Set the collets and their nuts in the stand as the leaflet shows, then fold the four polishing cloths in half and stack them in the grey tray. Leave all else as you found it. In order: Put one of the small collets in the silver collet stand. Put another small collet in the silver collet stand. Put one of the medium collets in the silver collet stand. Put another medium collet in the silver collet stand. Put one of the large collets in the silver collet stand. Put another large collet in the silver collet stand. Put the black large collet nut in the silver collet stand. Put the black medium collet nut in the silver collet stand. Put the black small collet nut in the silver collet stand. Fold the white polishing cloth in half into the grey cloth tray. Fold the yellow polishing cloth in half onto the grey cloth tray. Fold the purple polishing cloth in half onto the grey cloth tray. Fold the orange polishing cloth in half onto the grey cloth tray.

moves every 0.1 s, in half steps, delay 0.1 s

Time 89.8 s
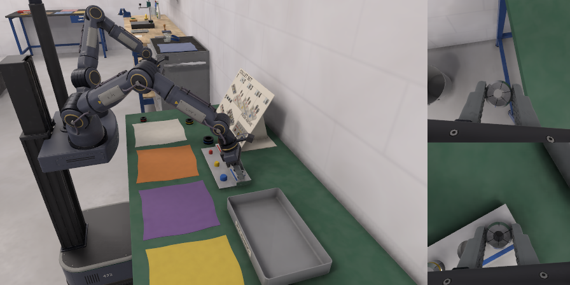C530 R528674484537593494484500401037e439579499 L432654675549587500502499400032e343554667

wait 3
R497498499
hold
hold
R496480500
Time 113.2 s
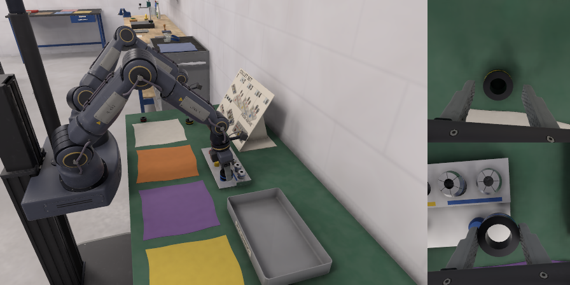C530 R511670479516599505528500404050e447559455 L466675613513599505537499407060e398569602

R491504520 L500518500
R491504520 L500518500
R492506517 L499516498
R494506513 L499512498
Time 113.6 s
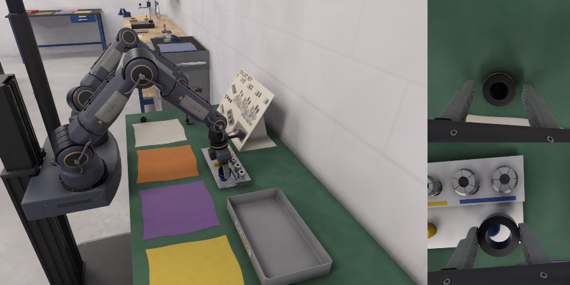C530 R510671484516599505528500404050e447560458 L467679614512599505537500407060e400571602

R497506509 L499508498
R497504507 L499506498
hold
hold
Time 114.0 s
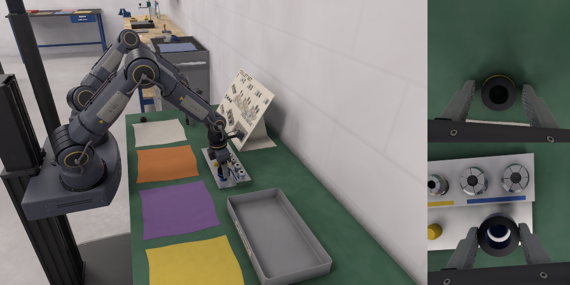C530 R509673486516599505528500404050e448560460 L467681614512599505537500407060e400572603

hold
R497498499
R497502499
R499506498
R499508498
R499508498
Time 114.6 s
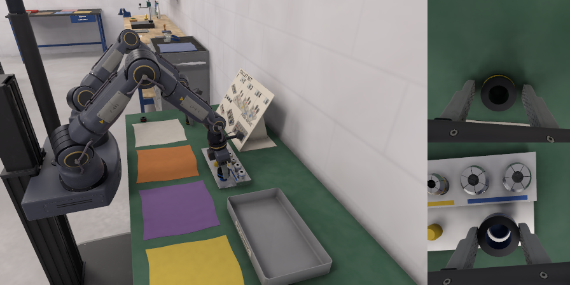C530 R509674486516599505528500404050e448561460 L467681613512599505537500407060e400572603

R497510499
R497510499
R499510498
R499508498
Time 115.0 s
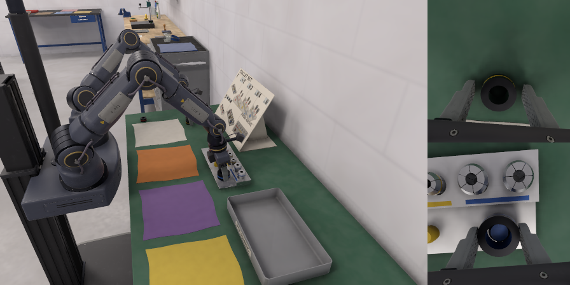C530 R509676486516599505528500404050e449562461 L467681613512599505537500407060e400572603

R499508498
R497508499
R499508498
R499504498
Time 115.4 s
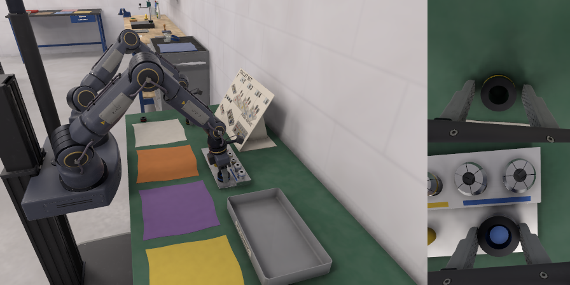C530 R509678486516599505528500404050e450563461 L467681613512599505537500407060e400572603

R499498498
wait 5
R497498499500500500515 L499498498500500500460
L499498498500500500460
L499498498500500500460
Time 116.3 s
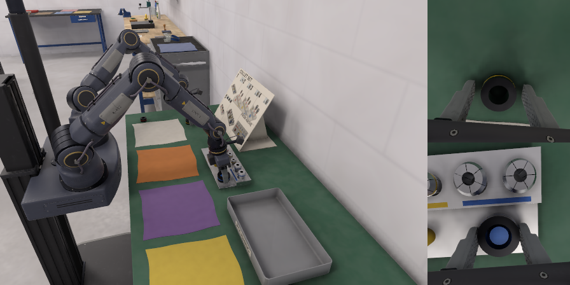C530 R509678486516599505528500404050e450563461 L467681613512599505537500407060e400572603

L497498499500500500460
L497498499500500500460
L499498498500500500490
L499498498500500500490
L499498498500500500490
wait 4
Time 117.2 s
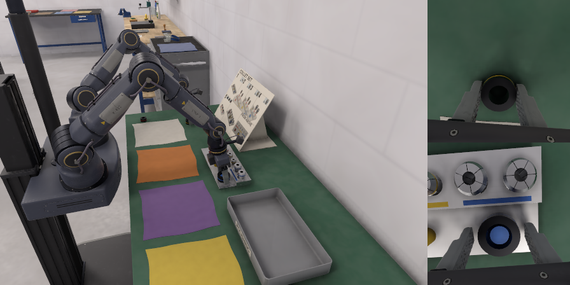C530 R509678486516599505528500404065e450563461 L467681613512599505537500407042e400572603

R499484498 L498478497
R496468498 L500456496
R492450495 L503434486
R490442492500498500500 L506430472500504500500
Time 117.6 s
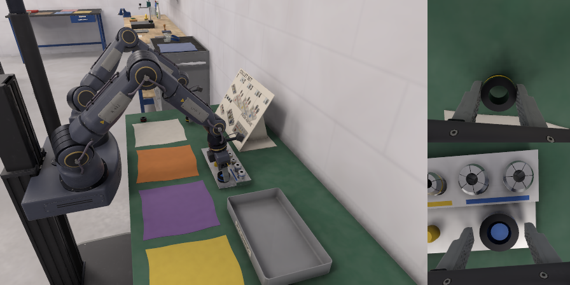C530 R509673486516599505528500404065e447560459 L467674613512599505537500407042e398568601

R484448486498492501500 L515446450502506499500
R477460479498486501500 L523468428502510499500
R470476472498482504500 L526486412500512500500
R467486467496478505500 L529492405500512500500
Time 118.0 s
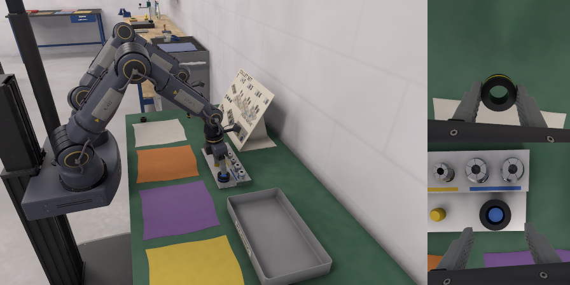C530 R505664482515599505536500407065e442554454 L471666599513599504531500405042e399563595

R461492465496476505500 L530496402500512500500
R461494465498476504500 L531498404500512500500
R463492464498476504500 L531496404499512498500e537508472
R463492464495476503500 L530496402499512498500e537510469
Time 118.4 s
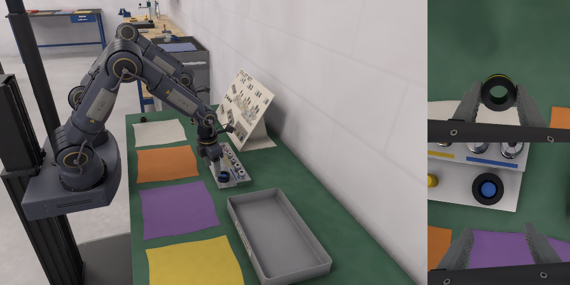C530 R497663475511599505552499415065e438551447 L478666579513599503522500403042e407563588

R462492467495476503500 L529496405500514500500e539510465
R462492467496474505500 L530496402500514500500e542512459
R463494464496476505500 L531496404499512498500e541512457
R460494464496476505500 L530498402499512498500e540516455
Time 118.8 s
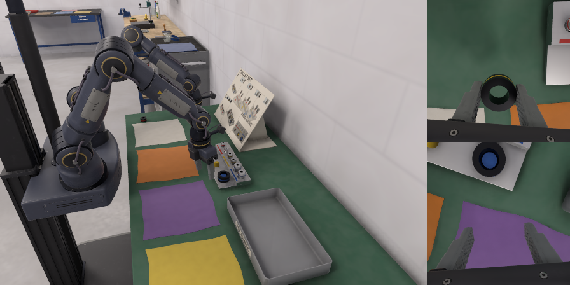C530 R490661468507600504567498426065e434549441 L485666559514599502513500401042e415565580

R461492465496476505500 L529498405500512500500e540518455
R462492467496476505500 L530498407502512499500e541520452
R464492466496476505500 L532498406501510497500
R464492466496478505500 L532504408499508498500
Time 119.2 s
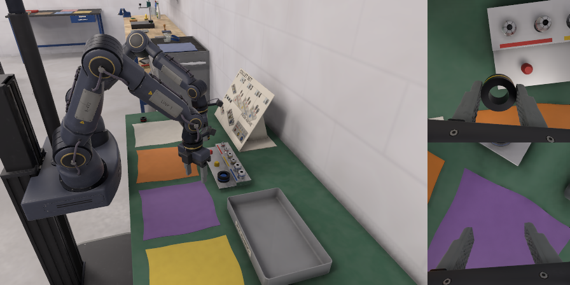C530 R483660461504600502578498437065e430547437 L491666541514599501505501400042e421568572

R466492469497480502500 L530508417
R469494475497482502500 L528510429
R475496480497484502500 L521508448
R484496486499490503500 L513504465
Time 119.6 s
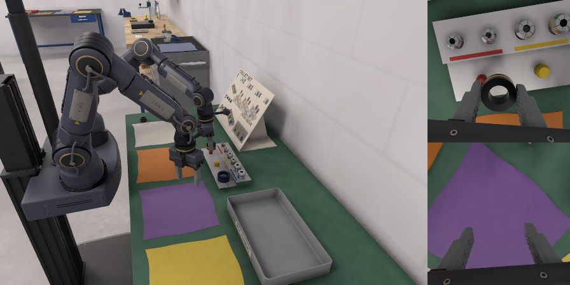C530 R476659454501600500587499450065e424545432 L498668524514599501503500400042e430574559

R490496495 L505502482
hold
hold
hold
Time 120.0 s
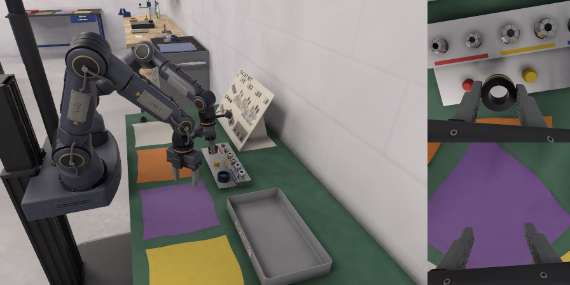C530 R475659454500600501587500452065e424544432 L499668521514599500503500400042e430575557

hold
hold
L498496504
R498498504
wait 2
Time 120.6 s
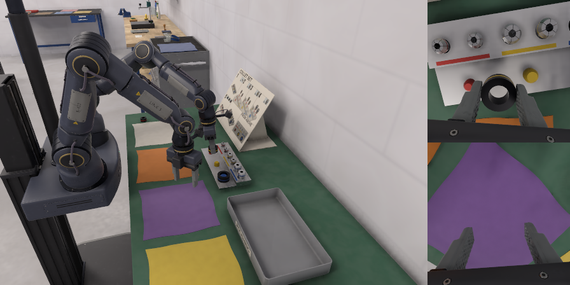C530 R475659454500600501587500451065e424544432 L499668522514599500503500400042e430575558

hold
L500500496
L501502490
L503504482500502500500
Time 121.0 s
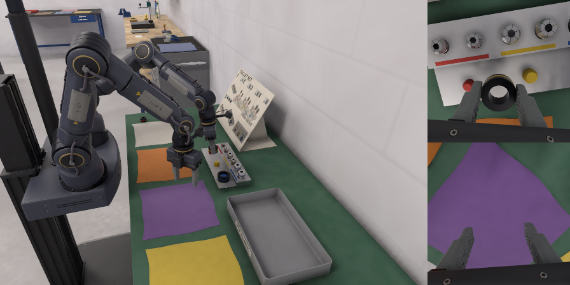C530 R475659454500600501587500451065e424544432 L499669521514599500503500400042e431576557

L504504476
L506504472
L506504472
L505506475
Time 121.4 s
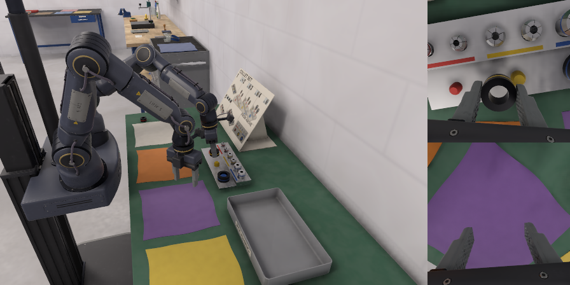C530 R475659454500600501587500451065e424544432 L501670516514599500502500400042e432577554

L504506476
L505508478
L504508483
L502508489
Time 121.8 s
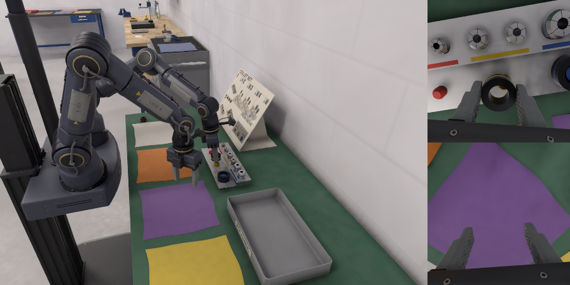C530 R475659454500600501587500451065e424544432 L503672510514599500502500400042e434581549

L499506491
hold
hold
L498498501500500500500
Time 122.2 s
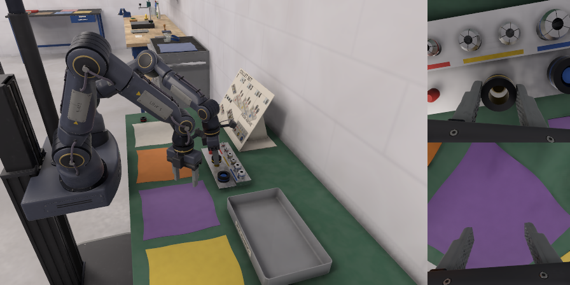C530 R475659454500600501587500451065e424544432 L503673509514599500502500400042e435582548

hold
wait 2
L497498502
L498502501
L499506503
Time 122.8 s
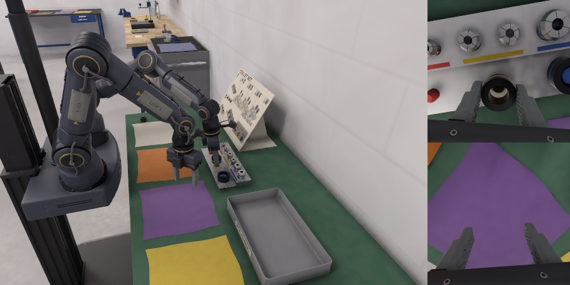C530 R475659454500600501587500451065e424544432 L503674509514599500502500400042e435582548

L498510501
L497510502
L497510502
L498508501
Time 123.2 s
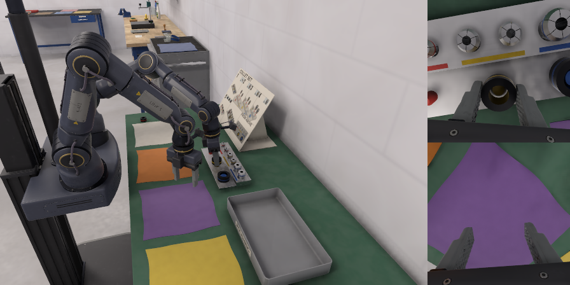C530 R475659454500600501587500451065e424544432 L503676509514599500502500400042e436583548

L498508501
L498508501
L497508502
L497508502
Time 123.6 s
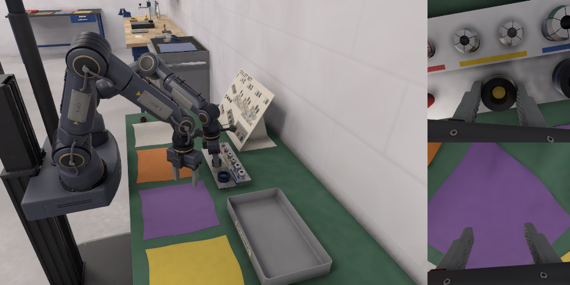C530 R475659454500600501587500451065e424544432 L503678509514599500502500400042e436584547

L498504501
L498498501
hold
hold
hold
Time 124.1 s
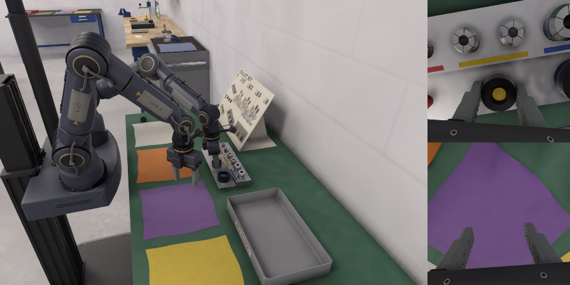C530 R475659454500600501587500451065e424545432 L503679509514599500502500400042e436585547

hold
hold
L496498500500500500515
hold
hold
L498498501
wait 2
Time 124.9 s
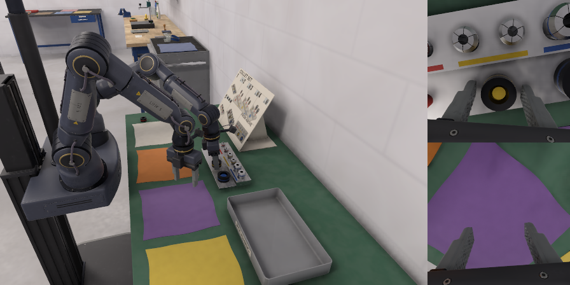C530 R475659454500600501587500451065e424544432 L503679509514599501502500400057e436585547

hold
hold
L496478500
L492454503
L483440514500496500500
